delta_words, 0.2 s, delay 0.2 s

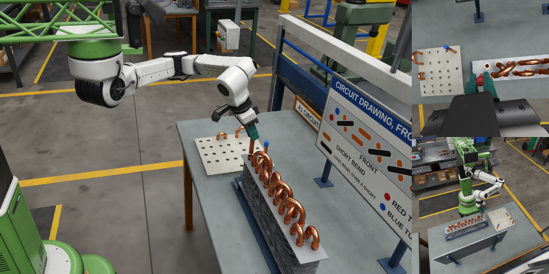R 172 591 922, 40 91 13, 31 0 -95, 17. Base. Camera 856, 1 55 84, 100 -2 0

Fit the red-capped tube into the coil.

R down 8 near 1 close 17 B500500500
